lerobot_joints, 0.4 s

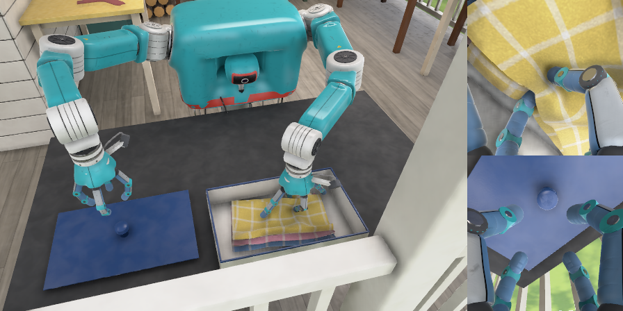R joints 100 67 -89 66 108 -90 19, 570 -407 145, 1 1 -100, 100 0 1, 55, tips 0 -34 123, 34 0 123, 0 34 123, -34 0 123. L joints 96 14 -80 43 -86 84 60, 588 29 21, 3 1 -100, 98 21 3, 12, tips 0 12 122, 90 0 114, 0 -13 122, -89 0 115. Torso joints 327. Base. Camera 1098 -216 719, -72 13 -69, 20 98 -3
{"right_j1.pos": 99.7, "right_j2.pos": 67.2, "right_j3.pos": -89.2, "right_j4.pos": 66.3, "right_j5.pos": 107.7, "right_j6.pos": -89.6, "right_j7.pos": 18.6, "right_grip.pos": 44, "right_thumb_x.pos": 0.0, "right_thumb_y.pos": -34.4, "right_thumb_z.pos": 123.1, "right_index_x.pos": 34.0, "right_index_y.pos": 0.0, "right_index_z.pos": 122.9, "right_middle_x.pos": 0.0, "right_middle_y.pos": 34.3, "right_middle_z.pos": 123.0, "right_ring_x.pos": -34.3, "right_ring_y.pos": 0.0, "right_ring_z.pos": 122.7, "left_j1.pos": 95.5, "left_j2.pos": 13.9, "left_j3.pos": -79.9, "left_j4.pos": 43.1, "left_j5.pos": -86.4, "left_j6.pos": 84.1, "left_j7.pos": 59.8, "left_grip.pos": 9, "left_thumb_x.pos": 0.0, "left_thumb_y.pos": 12.1, "left_thumb_z.pos": 122.0, "left_index_x.pos": 89.7, "left_index_y.pos": 0.0, "left_index_z.pos": 113.6, "left_middle_x.pos": 0.0, "left_middle_y.pos": -12.9, "left_middle_z.pos": 121.9, "left_ring_x.pos": -88.9, "left_ring_y.pos": 0.0, "left_ring_z.pos": 114.7, "t1.pos": 327.5, "forward.pos": 0.0, "left.pos": 0.0, "turn_left.pos": 0.0}

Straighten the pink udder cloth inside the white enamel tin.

{"right_j1.pos": 99.7, "right_j2.pos": 67.2, "right_j3.pos": -89.2, "right_j4.pos": 66.3, "right_j5.pos": 107.7, "right_j6.pos": -89.6, "right_j7.pos": 18.6, "right_grip.pos": 44, "right_thumb_x.pos": 0.0, "right_thumb_y.pos": -34.4, "right_thumb_z.pos": 123.2, "right_index_x.pos": 34.4, "right_index_y.pos": 0.0, "right_index_z.pos": 122.8, "right_middle_x.pos": 0.0, "right_middle_y.pos": 34.6, "right_middle_z.pos": 123.0, "right_ring_x.pos": -34.6, "right_ring_y.pos": 0.0, "right_ring_z.pos": 122.8, "left_j1.pos": 96.0, "left_j2.pos": 13.8, "left_j3.pos": -79.8, "left_j4.pos": 42.6, "left_j5.pos": -86.1, "left_j6.pos": 84.6, "left_j7.pos": 59.5, "left_grip.pos": 12, "left_thumb_x.pos": 0.0, "left_thumb_y.pos": 14.0, "left_thumb_z.pos": 123.0, "left_index_x.pos": 93.4, "left_index_y.pos": 0.0, "left_index_z.pos": 110.9, "left_middle_x.pos": 0.0, "left_middle_y.pos": -15.5, "left_middle_z.pos": 123.0, "left_ring_x.pos": -94.5, "left_ring_y.pos": 0.0, "left_ring_z.pos": 110.0, "t1.pos": 327.3, "forward.pos": 0.1, "left.pos": 0.0, "turn_left.pos": 0.0}
